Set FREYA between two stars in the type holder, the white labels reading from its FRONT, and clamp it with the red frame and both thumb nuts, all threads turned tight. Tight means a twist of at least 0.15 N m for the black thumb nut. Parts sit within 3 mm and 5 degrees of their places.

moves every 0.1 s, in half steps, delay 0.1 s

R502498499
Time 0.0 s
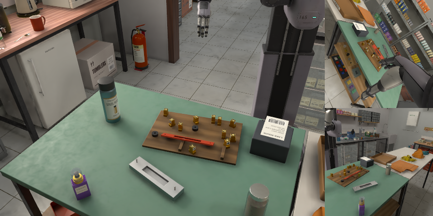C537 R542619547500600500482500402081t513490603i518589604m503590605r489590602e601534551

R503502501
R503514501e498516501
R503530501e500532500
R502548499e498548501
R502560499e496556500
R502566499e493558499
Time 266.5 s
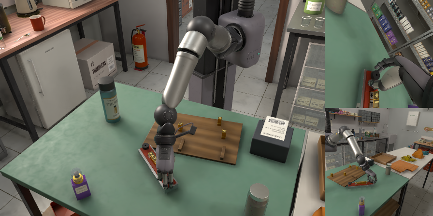C537 R498677396500600500490500401032t513517605i520562606m505562606r491534555e528588470

R501498502500506500500t500506500i500493500m500494500
R501498502500508500500t500505499i500493499m500494499
R501498502500524500500t500500499i500493499m500494499
R501498502500544500500i499498500m500496500
R501498502501572502500t500506499i499497499m500498499
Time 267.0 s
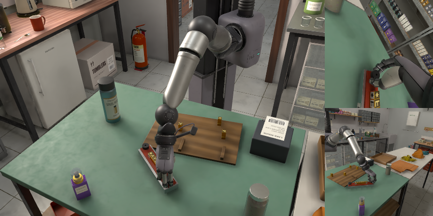C537 R498677396500600500484500401019t513522605i521553606m505554606r491534555e530588469

R499496503501594502500t501510498i499496498r500500497
R499498503501606502500m500498498
R503498501498610501500i499494498m500497498
R503498501498612501500r500500498e646666462
R503498501498616501500i499495499m500498499r500500498
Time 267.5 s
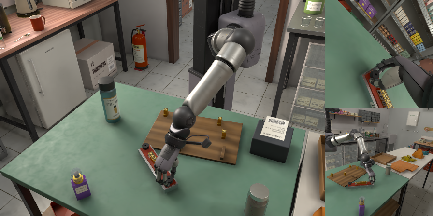C537 R497677396500600502429501430018t513523604i521553605m506553605r491534553e561598458

R503498501500622500500r500500498
R502498503499616503500
R500498504499600503500t503508499r500501498
R500498504499568503500
R499498503500538500500
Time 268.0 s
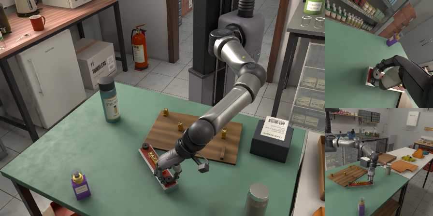C537 R498677396500600501400500504018t511523604i521553606m506554605r491534550e568624455

Re481512499
R499498503
hold
hold
hold
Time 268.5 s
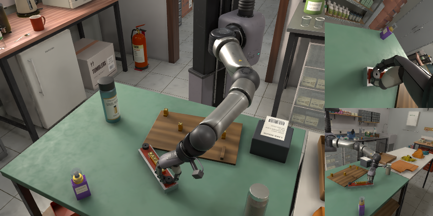C537 R498677396500600501402500521018t512523605i521554606m506554605r491535549e564627454

R501498502500498500500t502505499i499496499
R501498502500496500500t500501500i500499500m500499500
Rt500499500i500501500m500501500
R501498502500492500500t500498500i500503500m500503500
R501496502500478500500t500497500i500504500m500504500
R500492500498458501500t500495500i500507500m500506500r500500501
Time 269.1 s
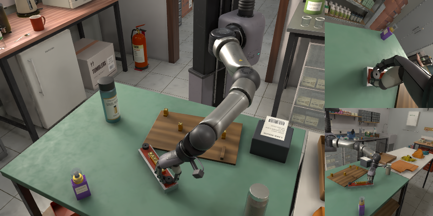C537 R498677396501600501402500518021t512522605i521555606m506555605r491535549e565627454

R501490502497426499500t501496500r500499503
R501490502500400500500i499503499r500499504
R500492504500386500500r500499504e510394513
R500494504499386503500r500500504e464374514
R498498504499390503500
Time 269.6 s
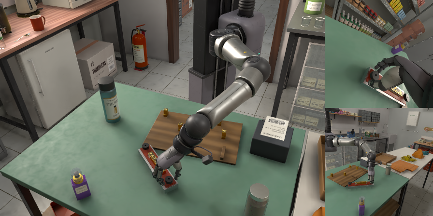C537 R498676395502600501406502466031t512517605i520561605m506561605r491534553e571615456

R499500503499394503500
R501502502499398503500
R503504501499408503500
R504504500499424503500
R504502500499450503500
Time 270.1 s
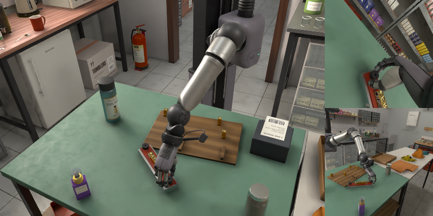C537 R497677396500600501455501411032t512517605i520561605m506561605r491534555e546590463

R503500501
R501498502500492500500
hold
R501498502
hold
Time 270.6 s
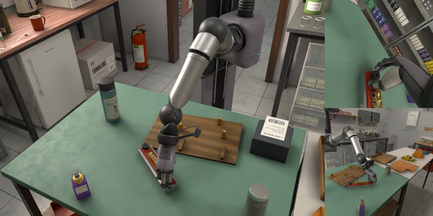C537 R498677396499600500475500403032t512517605i520561605m506561605r491534555e537588466

hold
R499498503t500506499i500496500m500495500
R498498501500502500500
Rt500505500i500496500m500495500
R498498501500502500500t500501500i500496500m500495500
R500498500500502500500t500498500i500496500m500495500
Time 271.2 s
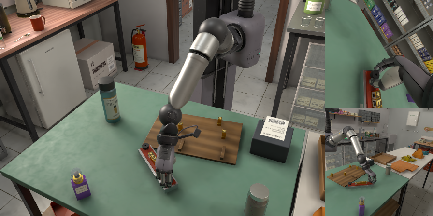C537 R497677396500600501474500403023t513521605i520557605m506556605r491534555e537588466

R501498502500504500500i500496500m500495500
R501498502500510500500t500499500i500496500m500495500
R501498502500520500500i500496500m499500500
R502498503500534500500t500502500i499500500m499499499
R504500502500546500500t501509498i499497499m499495498r500500499
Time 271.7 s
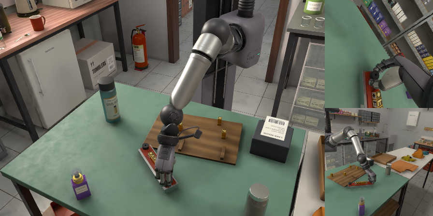C537 R497677395500600501467501406021t513519604i520552606m505552606r491534555e539589465

R503500501500554500500t501515497i499494498m500492497r500500497
R501498502500556500500t501512497i499494498m500493497
R501498502501556502500t501513497i499494498m500492497
R503498501500556500500r500500498
R503498501498550501500r500500498
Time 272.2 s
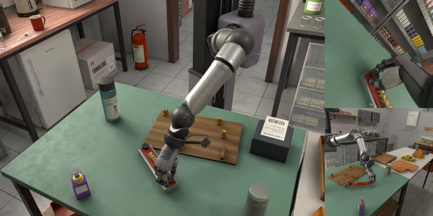C537 R497677395500600501434501425018t512522604i520552605m506552605r491534552e557596459

R503498501498542501500r500500498
R501498502498526501500
Rt503512497r500500498
R501498502500504500500
Rt504514496m499491496r500501498
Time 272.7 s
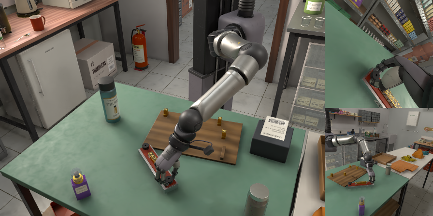C537 R497677395500600501419500441018t511522604i520551605m506552606r491534550e568606457

Rt504516495i499494498m499490495r500501498
Rt504518495i499493498m499489495
Rr500501499
hold
R503498501500506500500t504518494
R503498501500516500500
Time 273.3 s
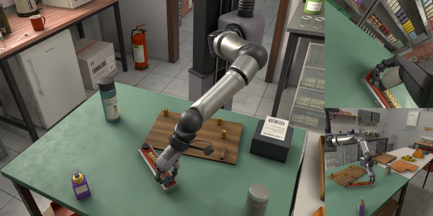C537 R497677395500600501419500442017t512522604i520551605m505552605r491536547e568607457

R502498499500530500500
R500498500500542500500
R500498500500550500500e515566494
R500498500500552500500
R500498500498550501500
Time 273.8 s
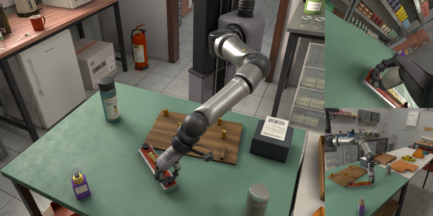C537 R497677395500600501407501463017t512522604i520551605m505552605r491536547e571615456

R500498500498544501500
R500498500500532500500
R500498500500520500500
hold
Rt507518495
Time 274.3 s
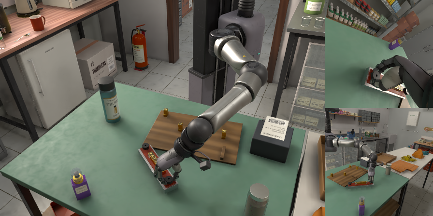C537 R497677395500600501401500488017t510522604i520550605m505552605r491536547e570622455

hold
hold
R502498499500510500500
R500498500500522500500
R500498500500536500500
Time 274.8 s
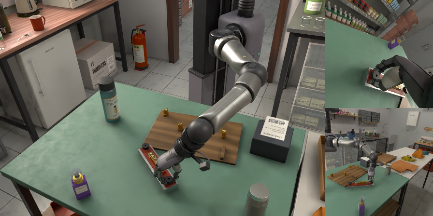C537 R497677395500600501400500491017t511522604i520550605m505552605r491536547e570623455

R500498500500546500500
R500498500500552500500
R500498500500554500500t508519495m500488495
R500498500498548501500
R501498502498540501500
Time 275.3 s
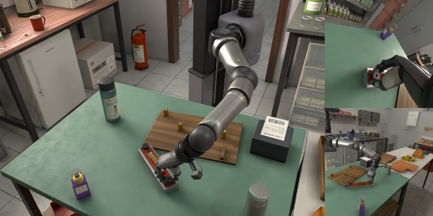C537 R497677395500600501403500524017t510522604i520550605m506552606r491536547e562626454

R501498502500526500500t510519494m499487494
hold
hold
hold
Rt511519494m498487493
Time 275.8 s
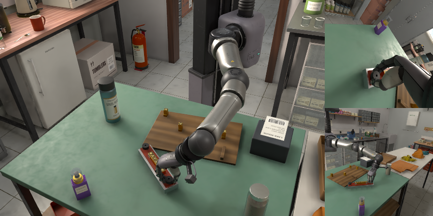C537 R497677395500600501407500538017t509522604i520550605m507552606r491536547e556627454

hold
hold
Rt506510498i499497499m499493497
R500498500497502499500t499500500i500499500m501500500
Rt500498500i500501500m501502500
R500498500499504498500t501497500i500503500m501502500
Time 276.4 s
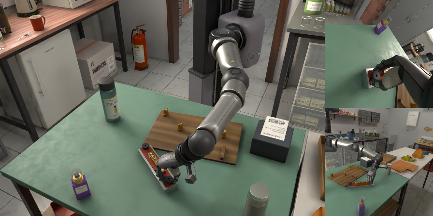C537 R497677395500600501408500538019t508521604i520551605m506554606r491536547e555627454

R501498502500504500500t501497500i500504500m500503500
R501498502t502495500i500509500m500508500r500499502
Rt502498500r500499504
Rt502499500i500506500m499504499r500499504
Rt502500500r500499505
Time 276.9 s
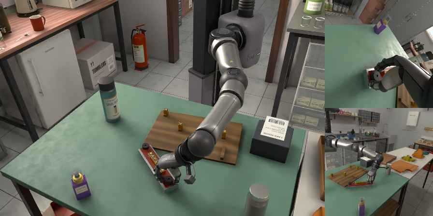C537 R497677395500600500408500540032t511517604i520559605m506562606r491535550e554627454

Rm499500500r500499504
Rr500499504
Rt501501500
hold
R501496506498498501500
R502496508498496501500
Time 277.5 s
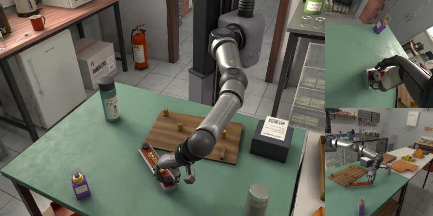C537 R497677395500600500408500540032t512517604i520561605m505562605r492534555e554627454

hold
R502496503500488500500
R499494503500474500500e532502500
R501492502500450500500
R501490502500424500500
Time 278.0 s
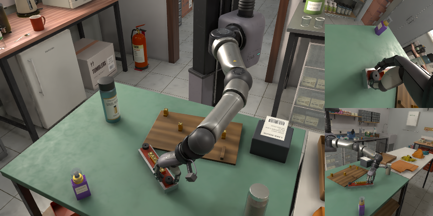C537 R497677396500600500406500534032t513517604i520561605m505562605r492534556e559627454

R502490503498404501500
R500494504499394503500e553434511
R500496504499390503500
R499500503499392503500e475386512
R499502503499400503500
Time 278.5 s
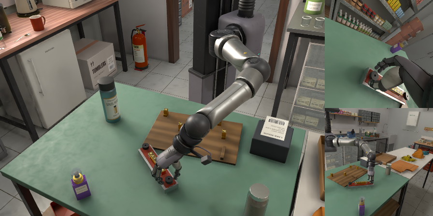C537 R497676396501600500405501469032t513517604i520561605m505562605r492534556e572617456

R499504503499416503500
R499504503501438502500
R501502502501464502500
hold
hold
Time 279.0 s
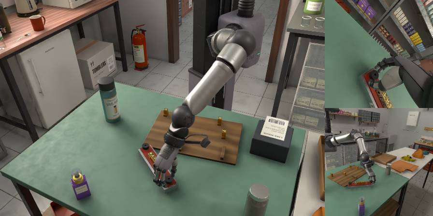C537 R497677396501600500436500423032t513517604i520561605m505562605r492534556e557596459

hold
R501498502
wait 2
R504498502t500503500i500498500m500497500
Rt500504500i500496500m500495500
R504498502500502500500t500504500m500495500
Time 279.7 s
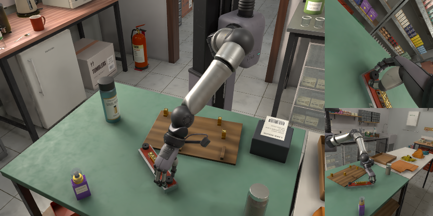C537 R497677396500600500437500422031t513518604i520561605m505561605r492534556e557595460

Rt500504500i500496500m500495500
R501498502500504500500t500504500i500496500m500495500
R501498502500504500500t500499500i500496500m500495500
R500498500500512500500t500498500i500496500m500495500
R500498500500520500500t500501500i500499500m500499500
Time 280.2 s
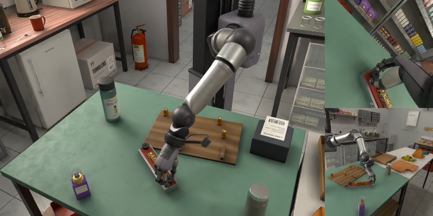C537 R497677396500600500436500423020t513522605i520555605m505554605r492534556e558596459

R503498501500534500500t501509498i499498499m500497498r500500499
R504498502500546500500t501515497i499496499m500495498r500500497
R503498501500556500500t502515496i499495498m500494497
R502498499500560500500t503515496i499494498m500492497
R500498500498562501500t504514496r500500498
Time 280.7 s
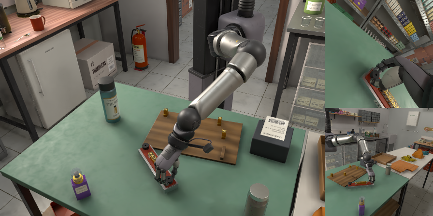C537 R498677396501600500419501441018t511523604i520553605m505553606r492534553e568606457

R499498503498560501500t505516496m499490496r500500498e519578493
R501498502499554503500t507518495i499494498m499489495r500500498
R501498502500544500500t509520494i499493498m499488495r500500498
R499498503500528500500t510519494r500500498
Rt511519494r500501498
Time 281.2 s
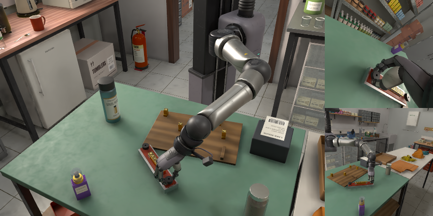C537 R498677395500600500403500478016t507524604i520551604m505553605r492534550e572621455

Rt512519494r500501498
hold
R499498503500502500500
Rt513519494r500501499
hold
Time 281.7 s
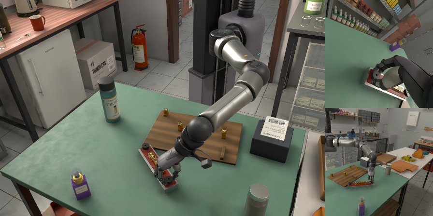C537 R498677395500600500401500483015t507524604i521551604m505553605r492535548e571622455

Rt514519494r500501499
Rt507510498i499497499m500494498
Rt499500500i500499500m500501500r500499501
R501498502500504500500t499499500i500501500m500502500r500499501
R501498502t500498500i500503500m500503500
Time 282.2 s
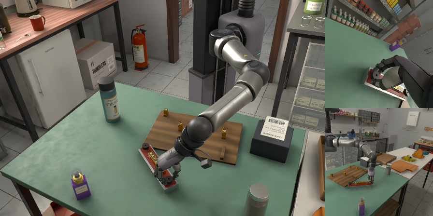C537 R497677395500600500401500483017t507523604i521551604m505554606r492535547e571622455

R501498502500504500500t501497500i500505500m500503500
Rt503494500i500508501m500507500r500500502
Rt504495500i499507501m500505500r500499504
R501498502500502500500t504497500r500499505
Rt503500500r500499505
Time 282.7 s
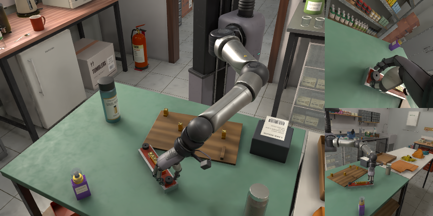C537 R497677395500600500401500486030t509517604i521559605m505561606r492534550e571622455

hold
Rt502501501r500500502
hold
Rt501500500r500500501
R502498503498498501500
R500498504498496501500
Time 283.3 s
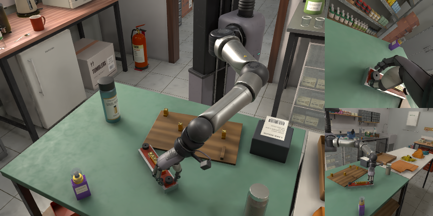C537 R497677395500600500401500486031t512517605i520561605m505561606r492533555e571623455

hold
R500496504500492500500
R501496502500478500500
R501498502500460500500
R501498502500434500500
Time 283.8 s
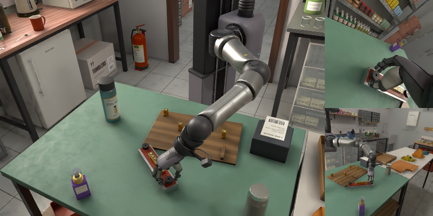C537 R497677395500600500402500478031t512517604i520561605m505561606r492533555e572621455

R501498502499414498500e464396509
R499496503500408500500
R499496503498416501500
R500498504499438503500
hold
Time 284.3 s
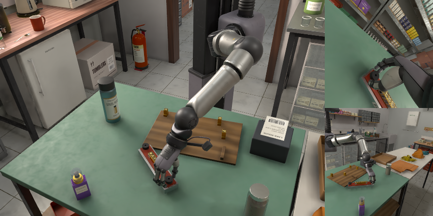C537 R497677395501600499430500429031t512517604i520561605m505561606r492533555e564601458

hold
R503498501
hold
hold
hold
Rt500505500i500494500m500494500
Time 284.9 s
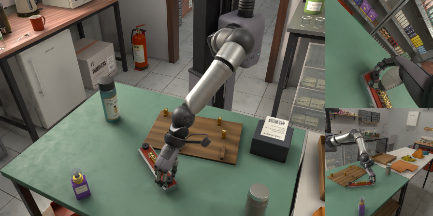C537 R497677395500600499437500422031t512517604i520561605m505561606r492533555e557595460

hold
R501498502500502500500i500494500m500494500
Rt500504500i500494500m501494500
R501498502500504500500t500499500i500494500m501494500
R501498502500504500500i500498500m500494500
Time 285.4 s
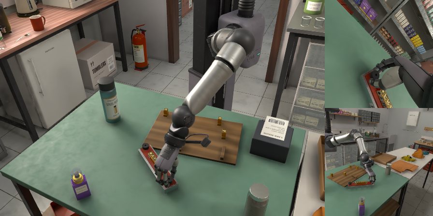C537 R497677396500600500437500423020t512521605i520553606m505553606r492533555e557595459

R501498502500512500500t501506499i499497499m500497499
R502498503500520500500t502517496i499493497m499494496r500501498
R504498502500534500500t503525492i498489496m499490494r500500497
R503498501500548500500t503525491i498488495m499489494
R502498499500556500500i498487495m499488494r500500498
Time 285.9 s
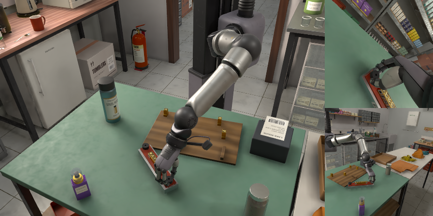C537 R497677396500600500427500432016t511523604i520552605m505552605r492534553e562599458

R500498500500560500500t506524491r500500498
R501498502498560501500t508524491m500487494r500500498
R501498502498560501500t511524491i497490496r500500498
R501496502498554501500
R501496502500544500500t515524492r500501498
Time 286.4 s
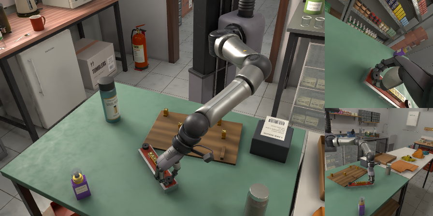C537 R498677395500600500405500468015t505524603i521549605m506553606r492534550e572616456

R499498503500530500500
Rt515524491m498484493r500501498e495518499
hold
hold
Rt516525491r500501499
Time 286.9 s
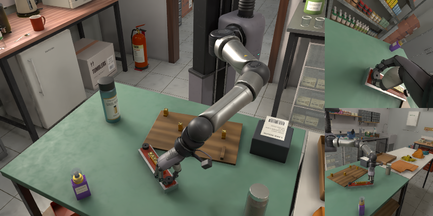C537 R498677395500600500401500483015t506524604i520549604m506553606r492535548e572622455

hold
hold
Rt508513497i499495499m499492497
Rt499500500i500499500m500500501r500499500
R499498503500504500500t498499500i500501500m500502500
Rt499498500i500503500m500503500
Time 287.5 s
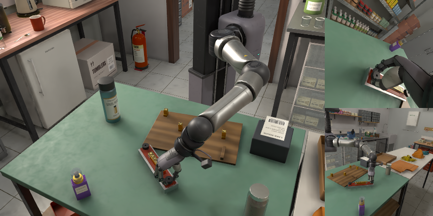C537 R498677395500600500401500483017t508523604i521549605m506554606r492536547e572622455

R500498504500504500500t501497499i500504499m500503499
Rt502493499i500509500m500507499r500500502
Rt504495500i500511500m499506499r500499505
R503498501500502500500t504498501i499507501m499504500r500498505
Rt504501501m499501500r500499505
